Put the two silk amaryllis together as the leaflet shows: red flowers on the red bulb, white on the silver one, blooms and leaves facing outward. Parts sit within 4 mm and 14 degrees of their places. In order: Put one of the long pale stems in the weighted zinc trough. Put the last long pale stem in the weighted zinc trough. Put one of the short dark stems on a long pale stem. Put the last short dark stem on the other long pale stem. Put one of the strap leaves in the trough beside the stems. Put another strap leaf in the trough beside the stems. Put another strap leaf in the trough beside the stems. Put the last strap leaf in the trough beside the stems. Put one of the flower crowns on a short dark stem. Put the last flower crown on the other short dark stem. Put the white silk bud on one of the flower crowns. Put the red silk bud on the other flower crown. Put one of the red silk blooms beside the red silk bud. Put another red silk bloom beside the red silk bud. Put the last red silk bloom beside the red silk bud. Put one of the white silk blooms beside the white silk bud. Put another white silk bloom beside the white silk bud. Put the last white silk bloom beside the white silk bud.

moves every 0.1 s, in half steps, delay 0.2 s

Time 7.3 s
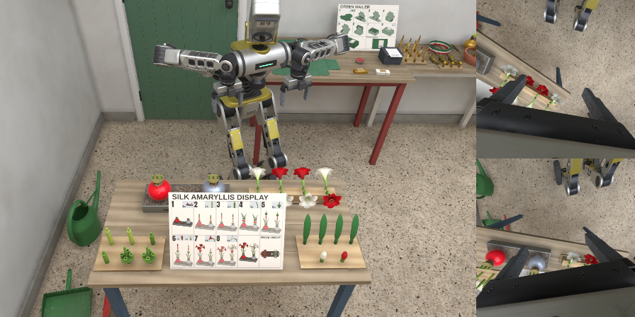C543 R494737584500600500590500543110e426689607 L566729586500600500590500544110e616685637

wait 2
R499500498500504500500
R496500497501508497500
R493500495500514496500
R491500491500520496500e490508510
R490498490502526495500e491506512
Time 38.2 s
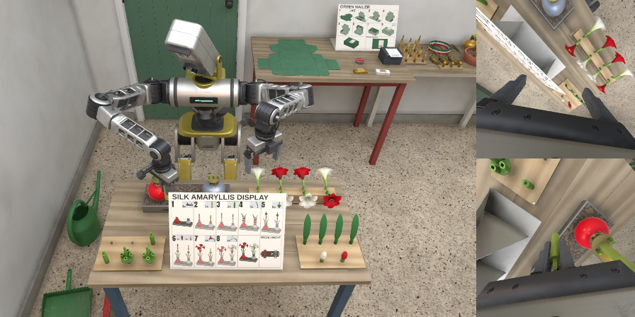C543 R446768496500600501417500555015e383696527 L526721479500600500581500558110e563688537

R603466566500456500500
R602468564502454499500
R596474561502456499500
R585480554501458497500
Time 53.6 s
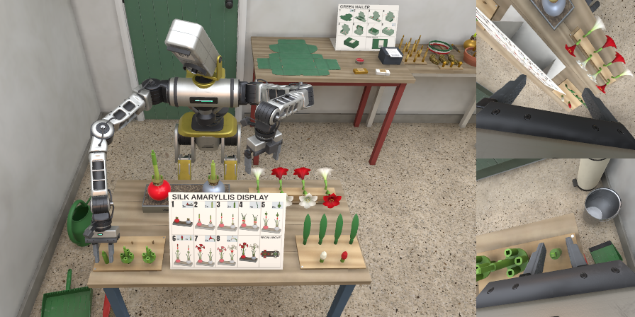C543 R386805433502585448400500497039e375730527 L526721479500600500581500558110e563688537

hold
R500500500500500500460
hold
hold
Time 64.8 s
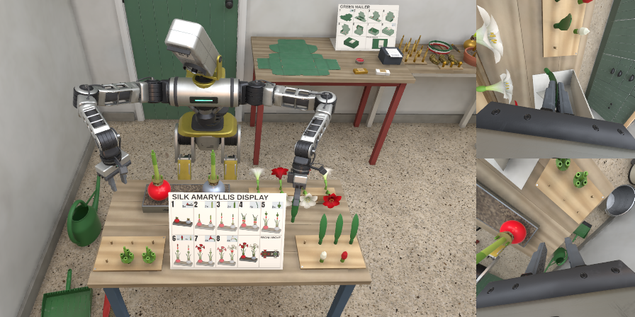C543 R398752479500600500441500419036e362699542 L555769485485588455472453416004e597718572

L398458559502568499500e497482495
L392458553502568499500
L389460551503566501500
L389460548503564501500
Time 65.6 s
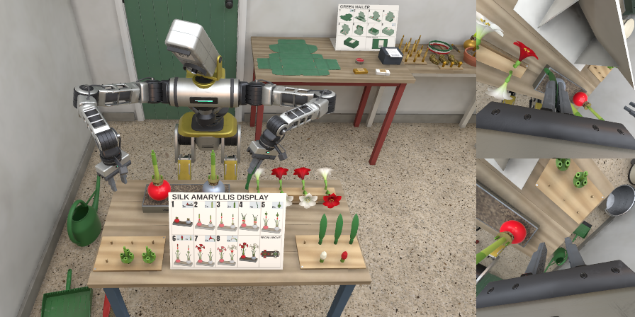C543 R398752479500600500441500419036e362699542 L510752507458590486415456471004e591710560

L418476541500538500500e460470449
L440486531501532502500e466484459
L459492521501522502500e475490472
L481498511500512500500
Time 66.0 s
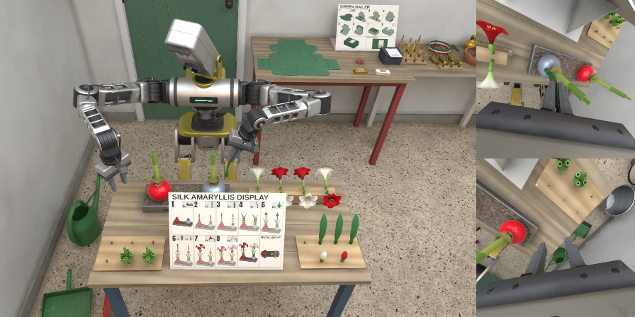C543 R398752479500600500441500419036e362699542 L495748514456590496410456493004e583704549

L493500504500504500500
hold
R500500500
L499500498
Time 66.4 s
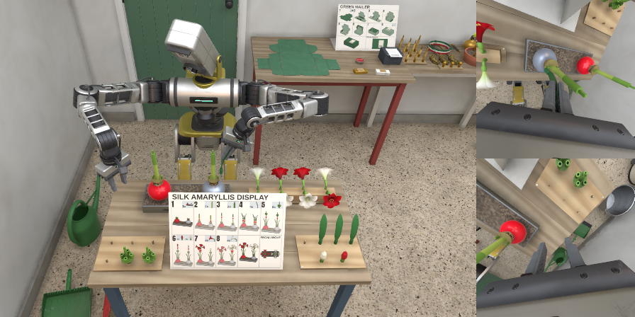C543 R398752479500600500441500419036e362699542 L492748516456590499410456498004e582703547

L490500499
L481502499
L479510500
L487516501
L494522501
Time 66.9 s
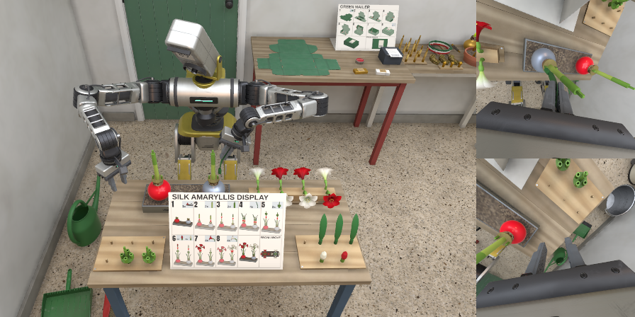C543 R398752479500600500441500419036e362699542 L490748516456590499410456498004e580703545

L498522501
L500524500
L500524500
L500528500
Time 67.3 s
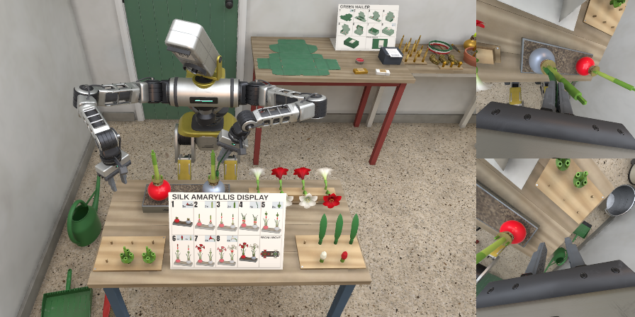C543 R398752479500600499441500419036e362699542 L489752516456590499410456497004e579704544

L499516498501500502500
L500506500
hold
hold
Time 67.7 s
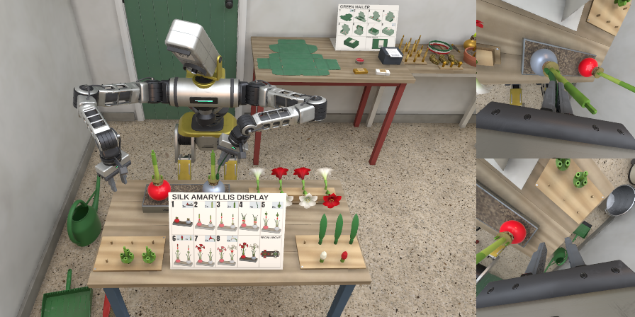C543 R398752479500600500441500419036e362699542 L489756516456590499410456497004e580706544

L500500500
hold
hold
hold
L500500500500500500516
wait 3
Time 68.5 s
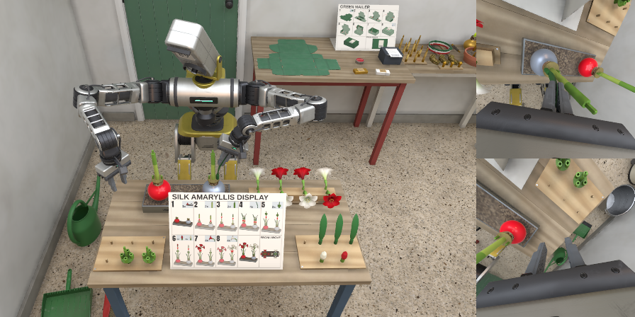C543 R398752479500600500441500419036e362699542 L489756516456590499410456497020e580706544

L502496499
L507484501
L514470501
L522454499
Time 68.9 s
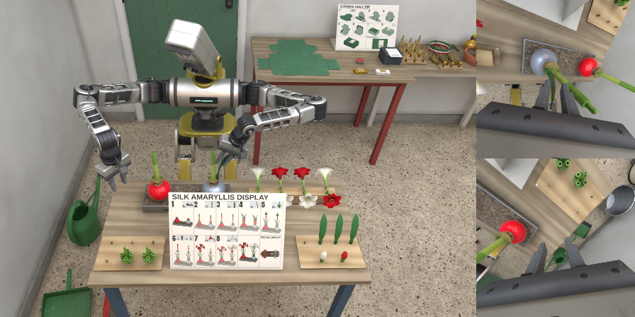C543 R398752479500600500441500419036e362699542 L489755516456590500410456497020e580706544

L529448498500496500500
L532454496500490500500
L543468487500480500500
L563490474500466500500e533506548
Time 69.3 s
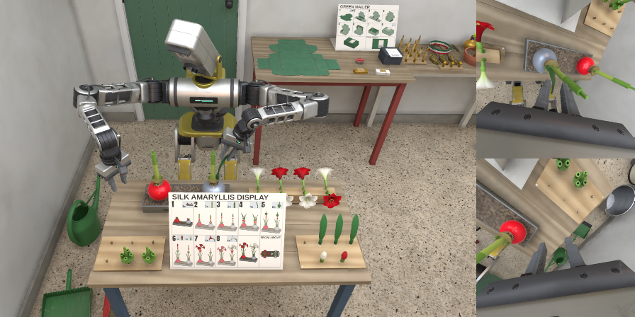C543 R398752479500600500441500419036e362699542 L494746515456590498410456496020e583704549

L584510462500456500510e540514560
L601524455501452502500
L607532450500450500500
L610538448500450500500
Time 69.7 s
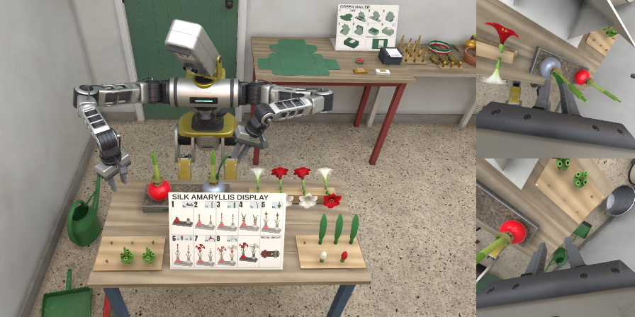C543 R398752479500600500441500419036e362699542 L512745508457589485416455469030e591708561

L610538448498452501500
L611540449498454501500
L611540449499454498500
L611540449499454498500
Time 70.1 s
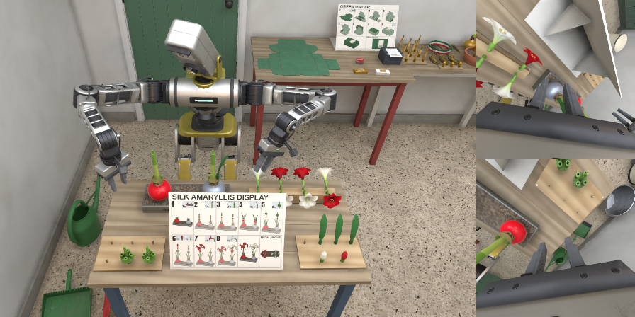C543 R398752479500600500441500419036e362699542 L536754497464589471433454442030e596715572

L609542449500452500500
L610544450500452500500
L611544449497452499500e498502501
L611544449497452499500
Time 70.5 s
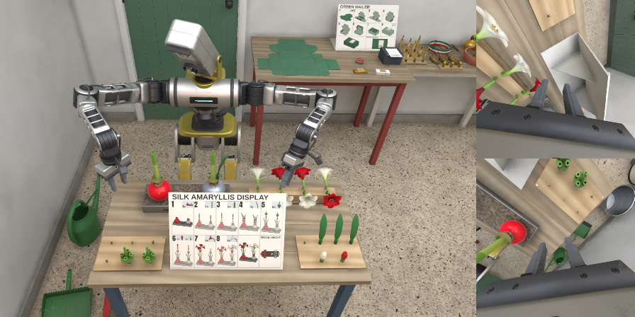C543 R398752479500600500441500419036e362699542 L559763487477589461457454422030e598718576

L605540451497452499500
L596542454499452498500
L578536459499456498500
L551526472497466499500
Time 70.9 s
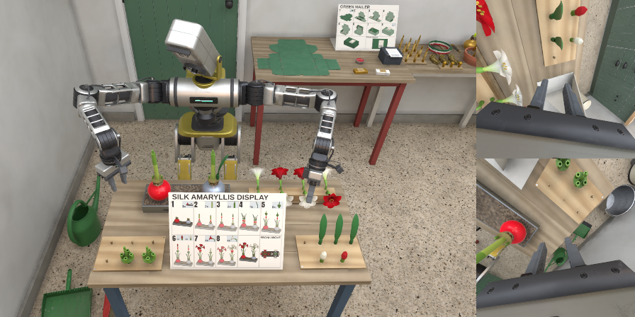C543 R398752479500600500441500419036e362699542 L582772477492589454487454412030e597719573

L525516484497476499500
hold
hold
L497500499
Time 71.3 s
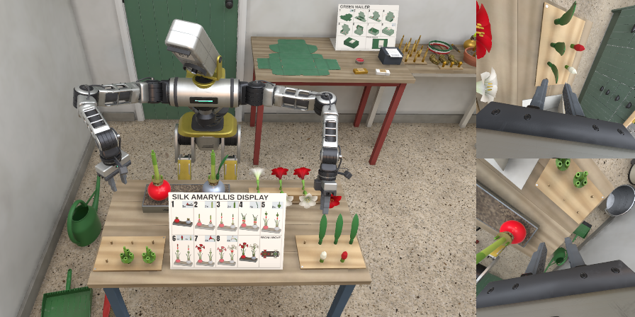C543 R398752479500600500441500419036e362699542 L590776473501588453503453412030e596719570

hold
hold
L499510494
L499522487
L501534481
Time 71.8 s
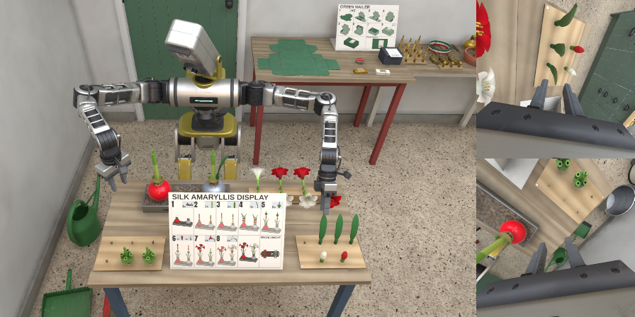C543 R398752479500600500441500419036e362699542 L589777472501588452503452412030e596719570

L502540478
L500540479502500499500e487500468
L501534481
L500524484
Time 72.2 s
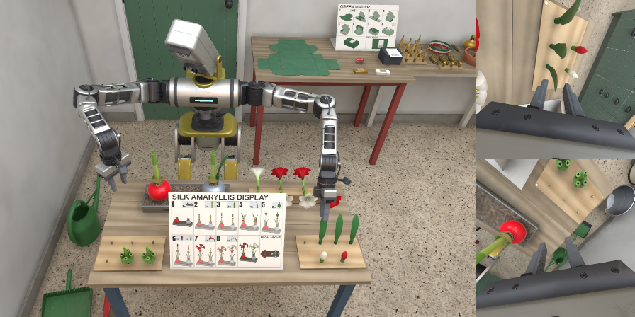C543 R398752479500600500441500419036e362699542 L590785468501588453502453412030e594720564

L500522491
L501514493
L500508496
L501504497
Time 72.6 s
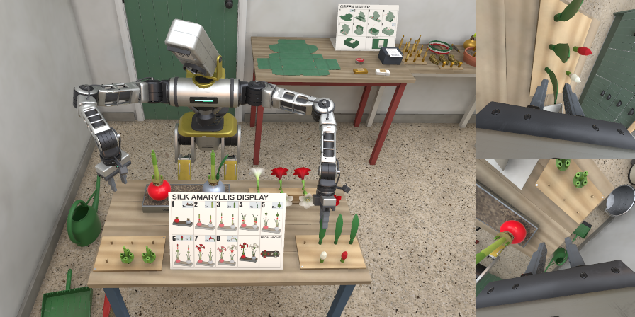C543 R398752479500600500441500419036e362699542 L590789466501588453502453412030e592721560

hold
hold
L500500500500500500470
hold
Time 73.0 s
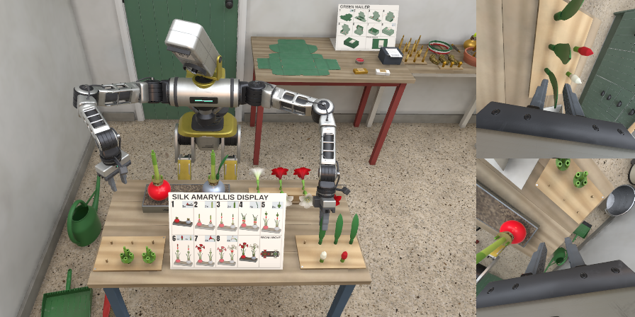C543 R398752479500600500441500419036e362699542 L590790465501588453502453412030e592721560

hold
hold
hold
hold
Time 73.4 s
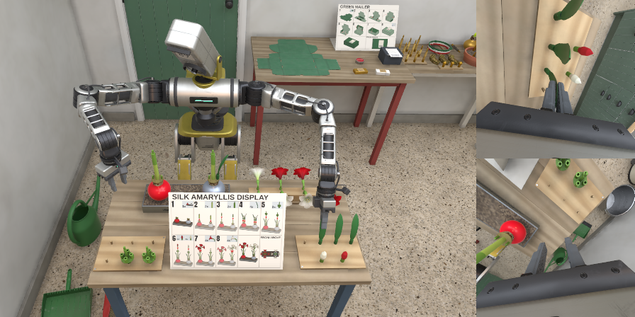C543 R398752479500600500441500419036e362699542 L590790465501588453502453412004e592721560

L500488500
L499474503
L497460504500496500500
L492456507500490500500
L475452516500476500500
L455450530501464502500
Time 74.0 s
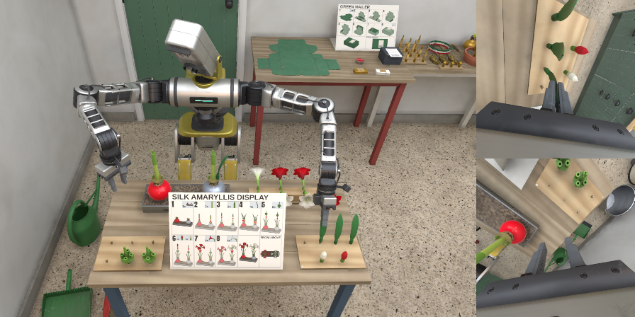C543 R398752479500600500441500419036e362699542 L589783466503588453505453412004e593719562

L434450541500454500500
L414454548502448499500
L403458547503444501500e483470470
L398462543501444502500
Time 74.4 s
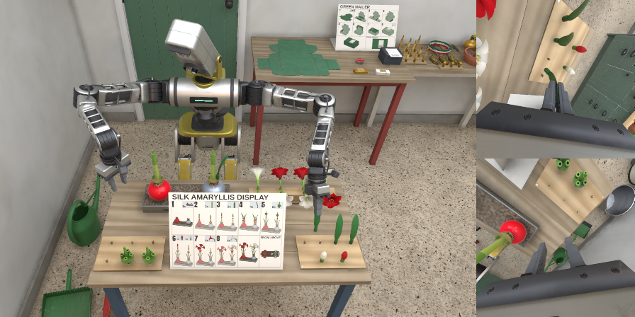C543 R398752479500600500441500419036e362699542 L576772474517588457533453418004e594716564

L396464540503446501500
L391464535503446501500
L388464533503446501500
L389464530501446502500e421460416
